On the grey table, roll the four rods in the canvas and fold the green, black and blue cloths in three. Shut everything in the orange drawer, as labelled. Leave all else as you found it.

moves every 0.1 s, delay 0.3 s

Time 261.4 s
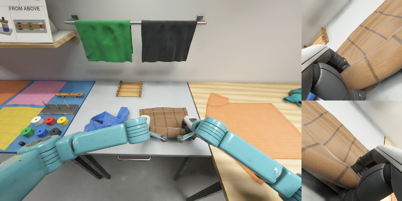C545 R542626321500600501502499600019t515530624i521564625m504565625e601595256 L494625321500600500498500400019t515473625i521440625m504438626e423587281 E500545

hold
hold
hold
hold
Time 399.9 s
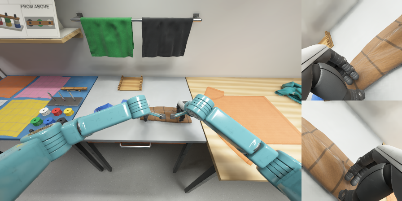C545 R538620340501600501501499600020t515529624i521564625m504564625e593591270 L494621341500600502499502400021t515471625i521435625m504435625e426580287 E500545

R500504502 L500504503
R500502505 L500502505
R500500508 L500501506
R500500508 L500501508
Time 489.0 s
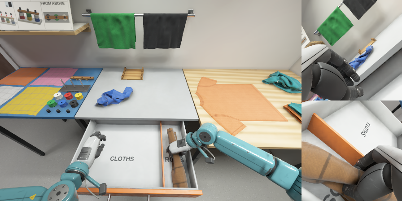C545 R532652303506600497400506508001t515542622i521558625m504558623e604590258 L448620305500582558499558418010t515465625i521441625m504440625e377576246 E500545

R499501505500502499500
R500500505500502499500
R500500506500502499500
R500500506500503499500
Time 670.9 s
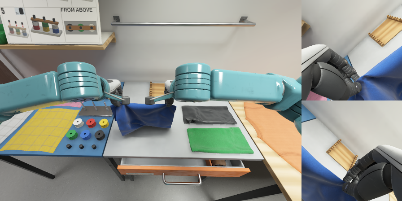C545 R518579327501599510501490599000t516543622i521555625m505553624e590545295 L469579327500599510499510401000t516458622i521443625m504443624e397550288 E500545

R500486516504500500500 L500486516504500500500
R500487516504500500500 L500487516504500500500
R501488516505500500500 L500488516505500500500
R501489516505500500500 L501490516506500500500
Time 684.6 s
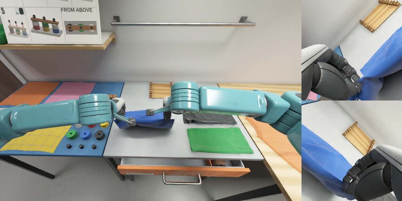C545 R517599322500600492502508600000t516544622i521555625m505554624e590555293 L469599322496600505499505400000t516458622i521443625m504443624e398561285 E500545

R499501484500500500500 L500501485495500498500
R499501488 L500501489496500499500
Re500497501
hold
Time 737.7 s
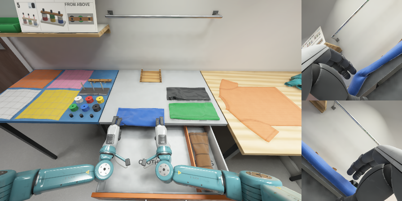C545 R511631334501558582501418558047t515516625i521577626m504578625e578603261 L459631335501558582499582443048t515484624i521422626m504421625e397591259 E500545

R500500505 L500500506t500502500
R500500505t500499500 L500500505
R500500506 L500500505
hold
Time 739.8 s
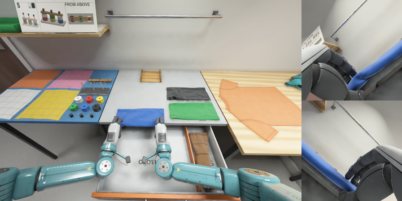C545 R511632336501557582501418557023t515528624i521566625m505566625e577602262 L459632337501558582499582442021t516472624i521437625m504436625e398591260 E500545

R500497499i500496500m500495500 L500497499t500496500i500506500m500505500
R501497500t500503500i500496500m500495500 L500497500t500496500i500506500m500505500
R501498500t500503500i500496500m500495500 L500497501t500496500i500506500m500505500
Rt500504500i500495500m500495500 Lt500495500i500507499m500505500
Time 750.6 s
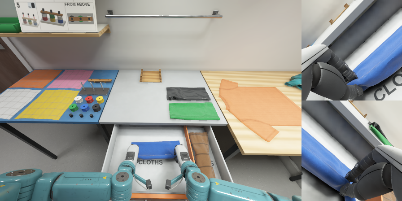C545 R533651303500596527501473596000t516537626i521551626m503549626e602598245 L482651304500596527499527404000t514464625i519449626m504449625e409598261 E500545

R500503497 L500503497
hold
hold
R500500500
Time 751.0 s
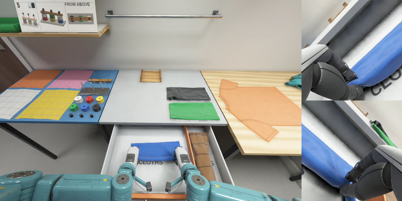C545 R533653301500597526501474597000t516537626i521551626m503549626e602599244 L481653302500597526499526403000t514464625i519449626m504449625e409598261 E500545

hold
R500500499t501519493i498488495m502494497 L499500499t502482494i500512496m500505498
R500501498499500500500t500511496i499495498m501501499 L499501498499500500500t502489496i501505498m500500499
R500501497498500500500t500501498i500506500m501508499 L500501497498501500500t501499499i502495500m500493500
R500501497497500500500t499496499i501508500m500511500 L500501498498501500500t501502499i502488501m500491500
R500500497t499495499i500509499m500510500 L500500498498500500500t500503499i501491499m500491500
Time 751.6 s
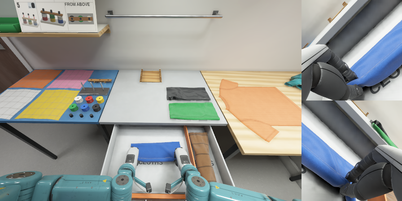C545 R533653301500597526501474597000t516537626i520551626m504549626e602599243 L481653301500597525499525403000t514464625i519448626m504449625e409598260 E500545

R500500497498500500500i500506499m500506500 L500500497498500500500t500503500m500495500
R500500497497500500500t500497500i500503500 L500500497498500500500t500503500i500498499m500497500
R500500497497500500500t500494500i500506500m500506500 L500500497497500500500t500507500i500495500m500495500
R500500497497500500500m500505500 L500500497497500500500m500495500
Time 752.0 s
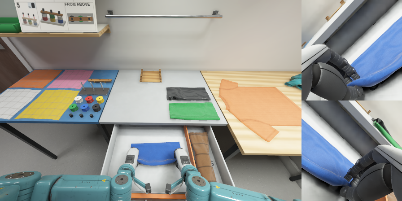C545 R533654299500597523501477597011t515534624i521560625m504560625e602599243 L481654300500597522498522403011t515466624i521439626m504440625e409598260 E500545

R500500497497500500500 L500500498497500500500
R500500498496500500500t500497500i500502500m500502500 L500500497496500500500i500497500m500498500
R500500497496500500500 L500500497496500500500
R500499496 L500500496m500499500
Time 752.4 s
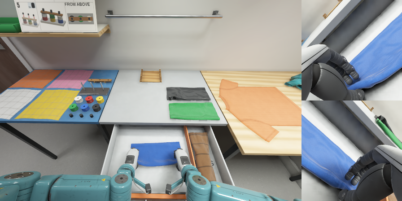C545 R533654298500598518501482598022t515528624i521566625m504566625e602599243 L481654299500598519498519402023t515472624i522435625m504434625e408598260 E500545

R500499495499500500500 L500499495499500500500
R500499495 L500498495
R500498496 L500497495
R500495496 L500495496
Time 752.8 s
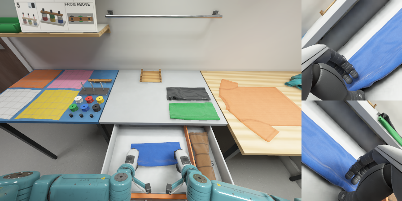C545 R533654296500599514501486599025t515526624i521567625m504567625e602599243 L481654297500599514498514401025t515473624i522432625m504433625e408598260 E500545

R500491497 L500492497
R500488500 L501488500e500496505
R501484504 L502484504e501495509
R502481508e504494510 L504481508
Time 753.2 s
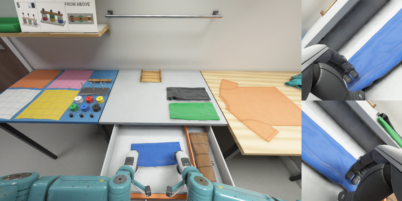C545 R533652294500599514501486599026t515526624i521567625m504567625e603598243 L481652295500599514498514401026t515473624i522432625m504433625e408598259 E500545

R503478512e504493513 L505478511
R503476514e503493512 L505475514
R503475514e502493512 L505475514
R503474514e502493513 L505475514
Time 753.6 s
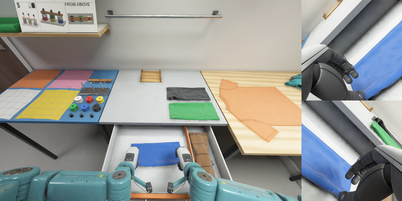C545 R534645296500599514501486599026t515526624i521567625m504567625e604597245 L482645297500599514498514401026t515473624i522432625m504433625e408597262 E500545

R504474514e502493513 L505474513
R504474513e502492513 L505474513
R503473512499500500500 L505473512499500500500
R504473511 L504473511498500500500
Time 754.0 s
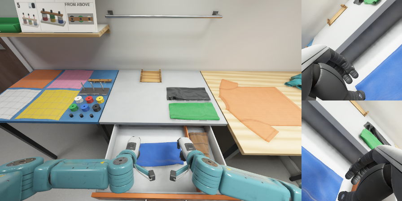C545 R535634303500599514501486599026t515526624i521567625m504567625e605594250 L485634303500599514498514401026t515473624i522432625m504433625e410594268 E500545

R504473510499500500500 L504473510
R504472510498500500500 L504472510499500500500
R503472510 L504472509498500500500
R503477508499500500500 L503477508e507490513
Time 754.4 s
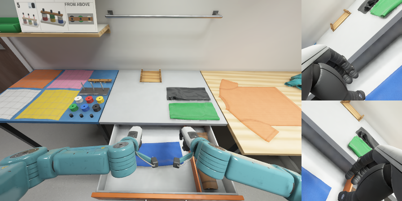C545 R537622308500599512501488599026t515526624i521567625m504567625e606590256 L486622308500599512498512401026t515473624i522432625m504433625e413591274 E500545

Le503493508
R500497501 L501497501
L500500500
hold
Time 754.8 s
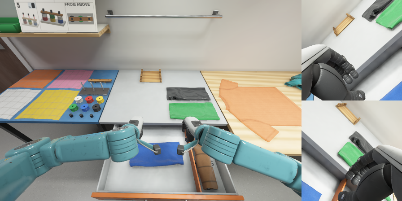C545 R538612311500599510501490599026t515526624i521567625m504567625e606587261 L488612312500599510498510401026t515473624i522432625m504433625e416587279 E500545

B500497500
B500486500
B501471500
B502458500
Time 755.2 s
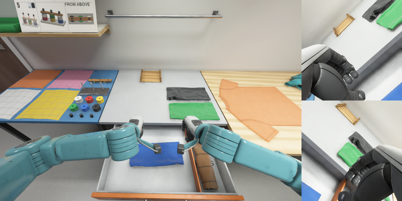C545 R538611311500599510501490599026t515526624i521567625m504567625e606587262 L488611312500599510498510401026t515473624i522432625m504433625e417586280 E500545

B503449500
B503446500
B502448499
B502455499
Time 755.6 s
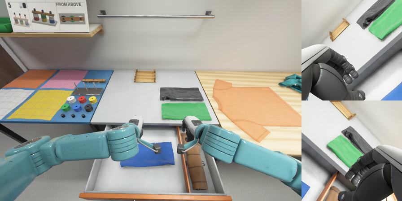C545 R538611311500599510501490599026t515526624i521567625m504567625e603587262 L488612312500599510498510401026t515473624i522432625m504433625e414586280 E500545

B502468500
B501483500
hold
hold
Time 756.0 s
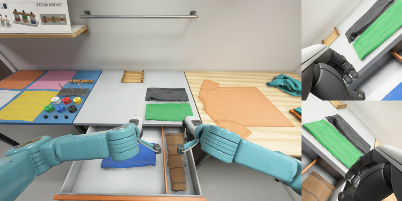C545 R538611311500599510501490599026t515526624i521567625m504567625e603587262 L488611312500599510498510401026t515473624i522432625m504433625e414586280 E500545

hold
hold
hold
hold
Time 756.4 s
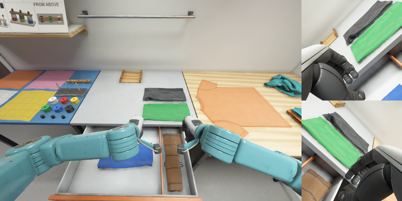C545 R538611311500599510501490599026t515526624i521567625m504567625e606587262 L488612312500599510498510401026t515473624i522432625m504433625e417586280 E500545

R503502509t500497500i500503500m500503500 L503502509t500504500i500497500m500496500
R507505518t500491500i500509500m500509500 L506505519t500510500i500491500m500491500
R508506522t500486500i500514500m500514500 L508505523t500515500i500486500m500486500
R508505521t500487500i500513500m500513500 L507505522t500513500i500488500m500488500
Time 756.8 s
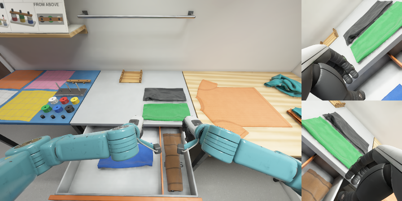C545 R538612312500599510501490599026t515526624i521567625m504567625e606587262 L488612312500599510498510401026t515473624i522432625m504433625e417586280 E500545

R508505521 L507505522
R508506521 L507505522
R507505521 L507505522
R507505521 L507505522e508495507
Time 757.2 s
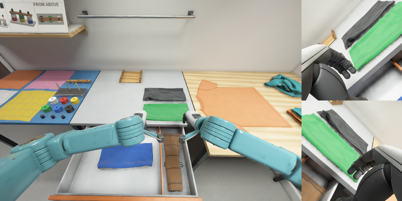C545 R542614321500599510501490599054t515513624i521581625m504581625e607585262 L491614322500600510498510401054t515488624i522419625m504418625e419586282 E500545

R507506521 L507506521e508495507
R507506520 L507506520e509497505
R506507517 L506507518e509498503
R506508515 L505508516501499500500e508499502
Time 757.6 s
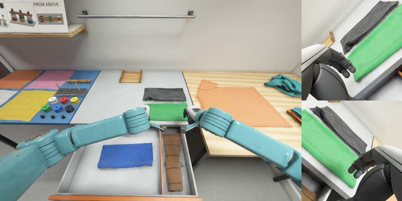C545 R545616330500599510501490599058t515511624i521583625m504583625e607584263 L494616331500599510498510401058t515490624i522417625m504417625e423584284 E500545

R505509513 L504509513
R503510511 L503510511
R502510508 L502510509
R502510506 L502510506
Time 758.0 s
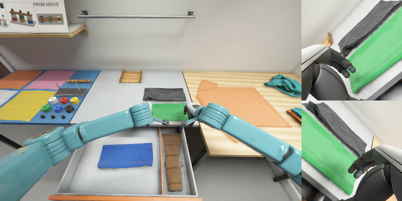C545 R547620337500599510501490599058t515511624i521583625m504583625e607583265 L497620339500599510499510401058t515490624i522417625m504417625e427583286 E500545

R501509504 L501509504
R500509502 L500509502
R500509501 L500509501
R500508500 L500508500
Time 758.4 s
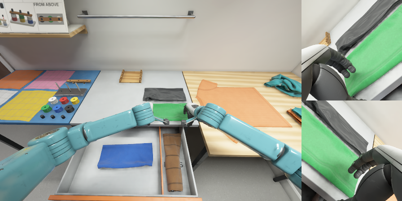C545 R548624341500599510501490599058t515511624i521583625m504583625e606584265 L498624342500599511499511401058t515490624i522417625m504417625e429584286 E500545

R500505499
L500501500
L500500500
hold
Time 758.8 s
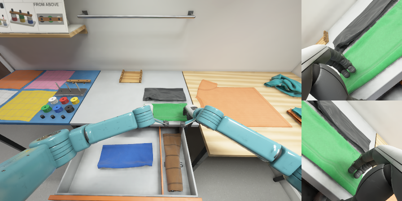C545 R548627341500599510501490599058t515511624i521583625m504583625e605586264 L498627343500599511499511401058t515490624i522417625m504417625e429585285 E500545

hold
R500501501 L500501500
R500502501 L500502500
R500502500 L500503500
R500502500
R500502500 L500502500
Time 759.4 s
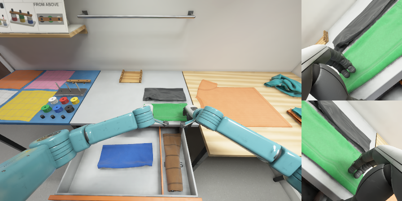C545 R548628341500599510501490599058t515511624i521583625m504583625e605586264 L498628343500599511499511401058t515490624i522417625m504417625e430585285 E500545

R500502500 L500502500
R498502500 L498503500
R495502499 L495503500
R493502499 L492503499
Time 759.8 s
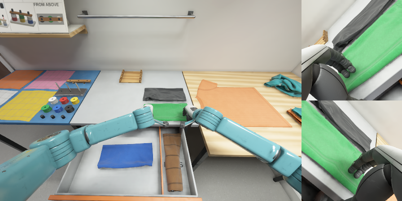C545 R548629341500599511501489599058t515511624i521583625m504583625e605586264 L498629343500599511499511401058t515490624i522417625m504417625e430586284 E500545

R492502499 L491503498i499499500
R490502499 L490503498499500500500
R490503498 L490503498m500500501
R490503498m501500500 L489503498
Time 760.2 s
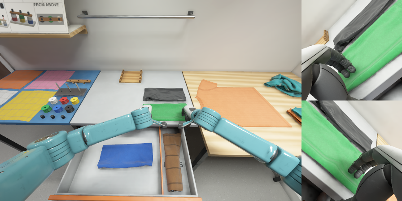C545 R546629341500599511501489599058t515511624i521583625m504583625e603587265 L496629343500599512499512401058t515490624i522417625m504417625e428586284 E500545

R489502498m501500501 L489503498
R489502498 L488504498
R489503498 L488504498
R490503498 L489503497
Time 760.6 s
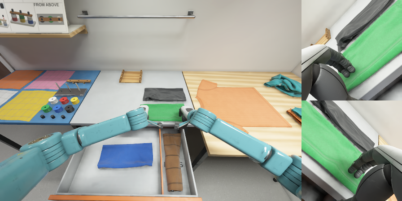C545 R542629340500599511501489599058t515510624i521583625m504584625e601588266 L492629342500599512499512401059t515490624i521416625m505416625e424586283 E500545

R491503499 L490503498m499501500
R491503499m501499500 L492504498
R493503499 L493504498
R496503499 L495503499
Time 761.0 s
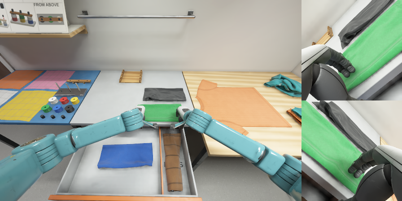C545 R538629340500599511501489599058t515510624i521583625m504584625e598590267 L488629341500599512499512401059t515490624i521416625m505416625e420586281 E500545

Rm500499501
Li501501501
Li501501500
R499503499500500500500 L499504499500500500500m500501501
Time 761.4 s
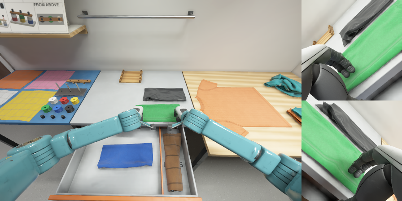C545 R536629340500599511501489599058t515510624i521583625m504584625e596591267 L486629341500599512499512401059t515490624i521416625m504416625e418586281 E500545

R498506498506500500500 L497506498506500500500
R497508497512499500500m500498500 L496508496512499500500i500501500
R496509495515499500500 L495509496515499500500
R496509495516500500500t500501500i500499500m500499500 L496510496515500500500t500499500
R496509496516500501500m500498500 L495509495515500500500m500502500
R496508496516499501500t500503500i500497500m500497500 L495509494516500500500t500497500i500503500m500504500e494509486
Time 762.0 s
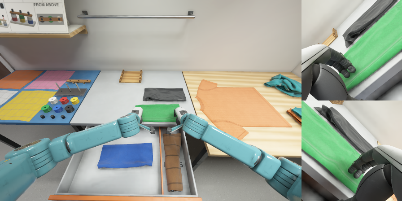C545 R536630340501598521501479598058t515510624i521583625m504583625e596593264 L485630340500598521499521402058t515490624i522417625m504416625e416588278 E500545

R496507495516499500500t501504500m500499500 L496508494516500500500t500496500i500502500m500502499
R496507495516500500500t501508500i500495500m500497500e497509485 L496507495516500500500t501492500i500505500m500503499
R497506495516500500500t500504500m500495500 L497507495516500500500t500496500m500505500
R499505496516500500500t500504500i500495500 L499506495516500500500t500496500i500505500
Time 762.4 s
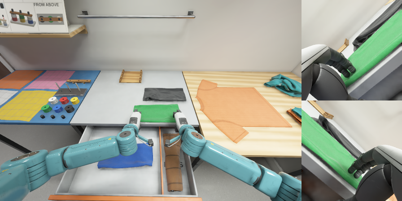C545 R534632339500590544501456590056t515511624i521582625m504583625e596598256 L483632339501590544499544410057t515489624i521418625m504416626e413593272 E500545

R499505495516500500500i500495500m500495500 L500505495516500500500i500505500m500505500
R499504494516500500500t500503500i500495500m500495500 L500505494516500500500t500497500i500505500m500505500
R500503494515500500500t500503500i500495500m500495500 L500504494515500500500t500497500i500505500m500505500
R500503494514500500500t500499500i500499500m500498500 L501503494513500500500t500497500i500505500m500505500e507505497
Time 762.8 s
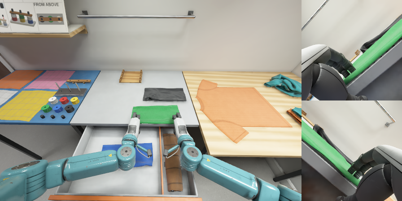C545 R533633338501576564501436576047t515517624i521579625m504580625e595601250 L482633338501576565499565424048t515483624i521421625m504420625e413597266 E500545

Rt500504500i500497500m500498500 L501502496508500500500i499503500m500501500
R499501499503499500500t500501500m500497500 L500501499t500493499i499506499m500503499
Rt500504500i500497500m500498500 Lt500501501i500502500m500501500
R500501500500500500500t500509499i500493499m500495499 Lt500496499i500505499m500503499
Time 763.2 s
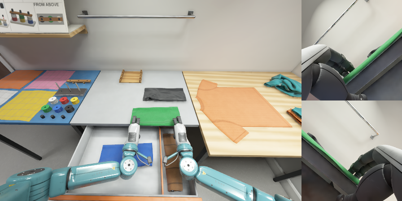C545 R533634336501560580501420560040t515520624i521574625m504575625e592604245 L482634336501560580499580440040t515480624i522425626m504425626e416600263 E500545

R500501500t500501500i500498500m500499500 L500501500500500500500t500500501i500503500m500502500
R500500499t499500500i500498500m500497500 L500499499t500498500i500502500m500501500
R501499497500501500500t499500500i500498500m500499500 L501498498501500500500t500495499i500505499m500502499
R501498497t500507499i500494499m500497499 L501497497t500498500i500505500m500505500
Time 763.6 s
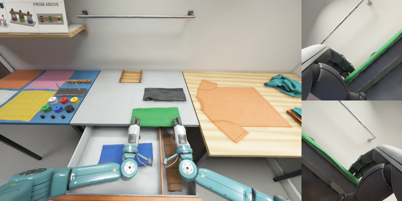C545 R533634336500558582500418558034t515524624i521572625m504574626e592604245 L482634336501558581499581442036t515477624i521427625m504426625e416600263 E500545

R500497498t500503501i500495500m500494500 Lt500497500i500505500
R500497499t500503501i500495500m500495500 L500498499i500504501m500504501
R500498499t500502500i500496500m500495500 L500497499t500497500i500505500m500505500
R500498499t500503500i500495500m500494500 L499497498i500506500m500505500
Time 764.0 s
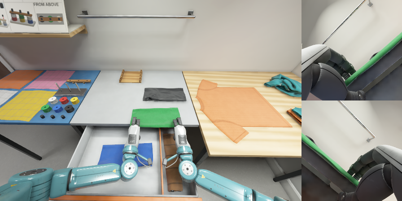C545 R533633335501558582501418558030t515526624i521570625m504572625e592604244 L483633335501557582499582443029t515473624i521430625m504429625e416600263 E500545

R500498498t500503499i500498499m500499499 L499498498t500497501i500507500m500505500
R500497498t501508498i500495499m500498499 L500498499t500497500m500505500
R500497499t501514496i500491497m500496498 L500497500t500496500i500506499m500505500
R500497500t501514496i499491498m500495499 L500497500t499495500m500505500
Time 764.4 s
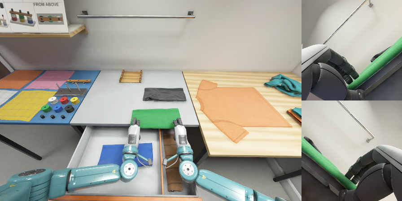C545 R533632334501558582501418558020t515530624i521565625m504566626e593604244 L483632334501557582499582443021t516471624i521436626m504435625e415600262 E500545

R500497500 L500497499i500506499m500505500
R500497500i500496499m500497500 L500497500t500495500i500506500m500506500
R500497500t501506498i500495498 L500497500t500494500m500506500
Ri500494498m500497499 Lt500493499i500506499m500507499
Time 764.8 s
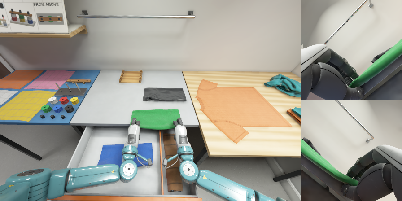C545 R533631334501558582501418558003t516541621i521558624m504562624e593604244 L483631334501557582499582443012t515468624i521441626m504440626e415600262 E500545

Rt501507498 Lt500492499i500507499m500507499
Lt500496499i500507499m500503499
R500500500 Lm500503498
Ri500493498 Lt500488497i499506498m500506497
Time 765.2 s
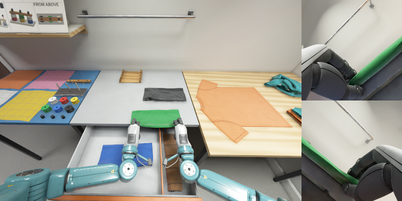C545 R533629333501558582501418558001t516542621i521557624m504560624e594604244 L483629334501557582499582443005t515465625i521446626m504444627e414600262 E500545

Rm500497500 Lt501482495i498508497m500508497
Lt501478492i498512495m500508496
Rt500508497 Lm501508496
Ri499492497 Lm501508496
